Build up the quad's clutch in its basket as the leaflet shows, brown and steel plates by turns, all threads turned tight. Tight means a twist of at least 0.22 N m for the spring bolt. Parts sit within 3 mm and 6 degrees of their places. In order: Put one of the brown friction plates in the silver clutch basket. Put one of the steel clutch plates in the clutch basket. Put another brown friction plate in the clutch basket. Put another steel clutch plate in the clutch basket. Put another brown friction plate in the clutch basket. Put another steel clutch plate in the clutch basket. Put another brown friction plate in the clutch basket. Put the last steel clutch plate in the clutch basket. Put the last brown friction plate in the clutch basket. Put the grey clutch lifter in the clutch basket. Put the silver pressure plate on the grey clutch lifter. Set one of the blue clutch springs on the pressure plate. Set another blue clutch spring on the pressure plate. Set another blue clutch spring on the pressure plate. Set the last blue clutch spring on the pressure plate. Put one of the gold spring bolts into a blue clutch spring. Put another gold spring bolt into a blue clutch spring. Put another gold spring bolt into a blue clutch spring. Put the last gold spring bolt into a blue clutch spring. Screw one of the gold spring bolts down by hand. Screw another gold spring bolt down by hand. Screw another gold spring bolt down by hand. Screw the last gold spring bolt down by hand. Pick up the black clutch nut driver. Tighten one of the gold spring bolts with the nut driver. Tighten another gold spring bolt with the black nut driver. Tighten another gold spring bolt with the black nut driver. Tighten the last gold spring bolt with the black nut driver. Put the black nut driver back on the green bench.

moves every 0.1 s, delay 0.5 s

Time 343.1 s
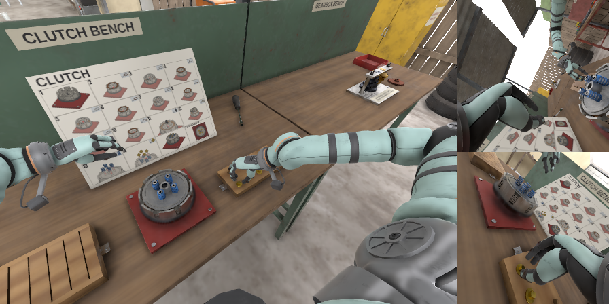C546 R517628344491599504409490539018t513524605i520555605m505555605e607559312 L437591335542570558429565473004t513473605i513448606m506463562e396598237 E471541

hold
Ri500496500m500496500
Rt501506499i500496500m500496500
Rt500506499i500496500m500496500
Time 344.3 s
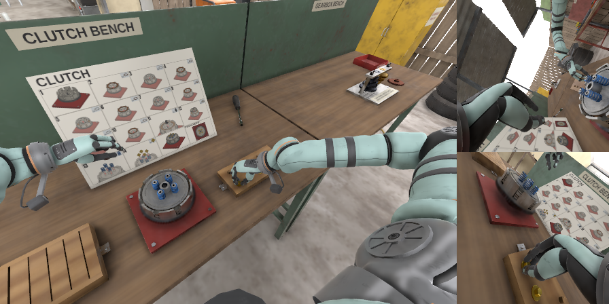C546 R517631344491599504409490539005t512531605i520548606m506549605e606561312 L437591335542570558429565473004t513473605i513448606m506463562e396598237 E471541

R496474497i499496499
R491466496
R484460494
R477459492
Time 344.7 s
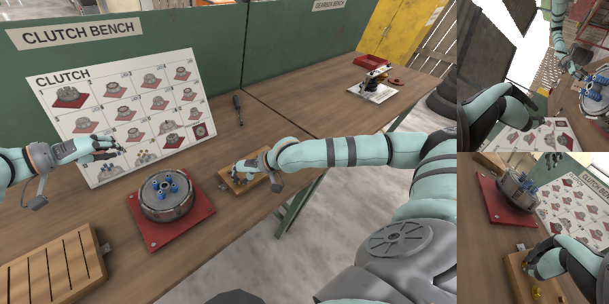C546 R517631344491599504409490539003t513533604i520548605m506548605e606561312 L437591335542570558429565473004t513473605i513448606m506463562e396598237 E471541

R470462490
R464467489
R459473487
R456479486500500501500
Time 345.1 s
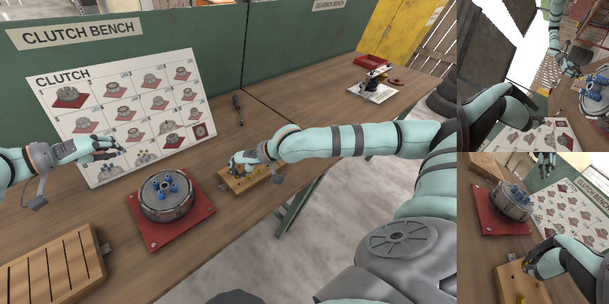C546 R514619343491599504409490539003t513533604i520548605m506548605e607555312 L437591335542570558429565473004t513473605i513448606m506463562e396598237 E471541

R454484486
R453489485
R452493484
R453498485
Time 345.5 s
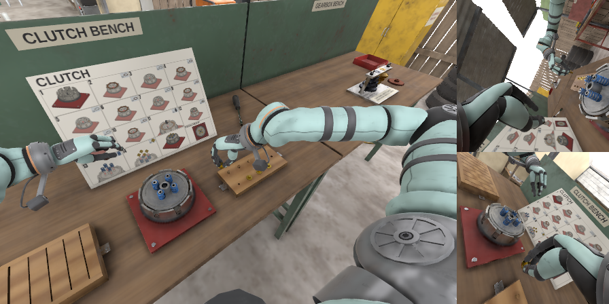C546 R500603340491599504409490539003t513533604i520548605m506548605e600554319 L437591335542570558429565473004t513473605i513448606m506463562e396598237 E471541

R456503486
R463509487
R472514490
R483513494
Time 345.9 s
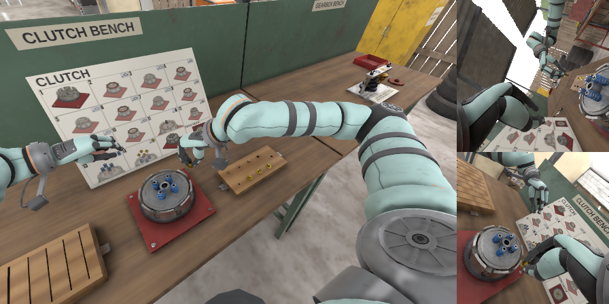C546 R479598333491599504409490539003t513533604i520548605m506548604e581561330 L437591335542570558429565473004t513473605i513448606m506463562e397598237 E471541

R494508497
R500503499
hold
hold
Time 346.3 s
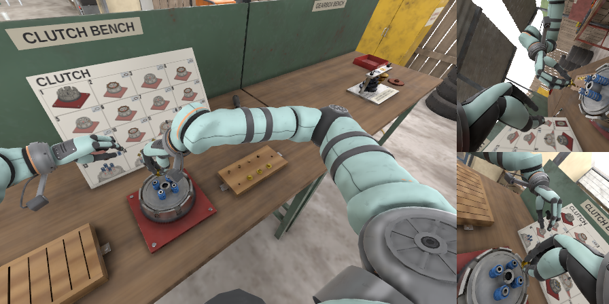C546 R461601328491599504409490539003t513533604i520548605m506548605e561566335 L437591335542570558429565473004t513473605i513448606m506463562e397598237 E471541

R501499499
hold
hold
hold
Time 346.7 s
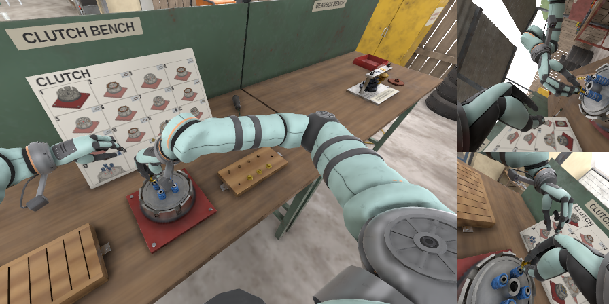C546 R458604327490599504409489539003t513533604i520548605m506548604e556570335 L437591335542570558429565473004t513473605i513448606m506463562e397598237 E471541

hold
hold
hold
R501499500
hold
R501498499
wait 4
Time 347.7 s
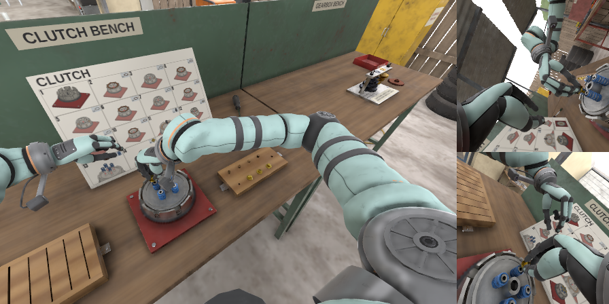C546 R458604327490599504409489539003t513533604i520548605m506548604e556570335 L437591335542570558429565473004t513473605i513448606m506463562e397598237 E471541

hold
R502499499
R502500499
R502500499
hold
R501500499
R500501499
R500502499
R501502499
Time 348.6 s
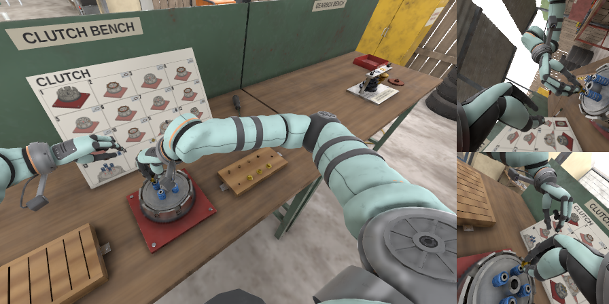C546 R459605327490599504409489539003t513533604i520548605m506548604e557570334 L437591335542570558429565473004t513473605i513448606m506463562e397598237 E471541

hold
hold
hold
R500500499
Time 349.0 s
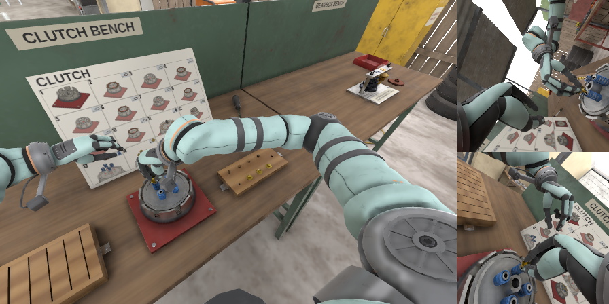C546 R459605327490599504409489539003t513533604i520548605m506548604e557571334 L437591335542570558429565473004t513473605i513448606m506463562e397598237 E471541

R500501499t500506498i499495499
R501501499
R501500499500502500500
R501499499500510500500
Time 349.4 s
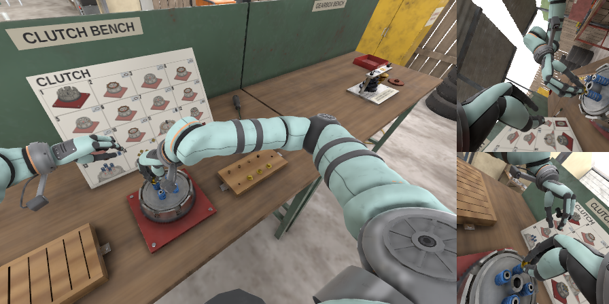C546 R459606327490599504409489539003t513533604i520548605m506548605e557571334 L437591335542570558429565473004t513473605i513448606m506463562e397598237 E471541

R501500498500519500500
R500500498500528500500
R500500498500535500500
R500500498500538500500
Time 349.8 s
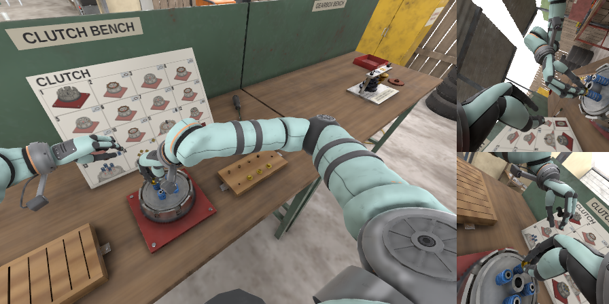C546 R459607327490599504409489540003t513533604i520548606m506548604e557572334 L437591335542570558429565473004t513473605i513448606m506463562e397598237 E471541

R499500498500538500500e459495496
R499500499500538499500
R499500499500536499500e459475496
R499500499501528500500
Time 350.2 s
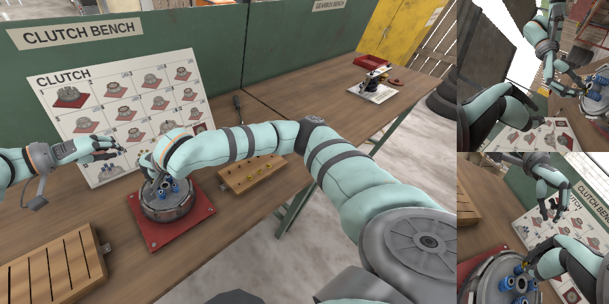C546 R459607327492599507427489568002t512533604i520548606m506548604e551573334 L437591335542570558429565473004t513473605i513448606m506463562e397598237 E471541

R499500497500518500500e474453498
R500501496499513499500t503507498e468415490
R501500499499510500500e475422486
R502499500
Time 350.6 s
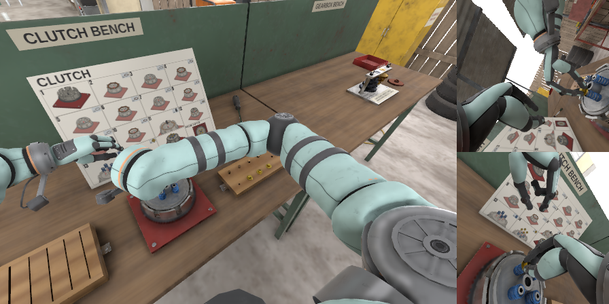C546 R458607327497599510476490597002t511533604i520547605m506548604e534571333 L437591335542570558429565473004t513473605i513448606m506463562e397598237 E471541

R502499500500502500500
Rt504505498m499494498
hold
Rm500496499
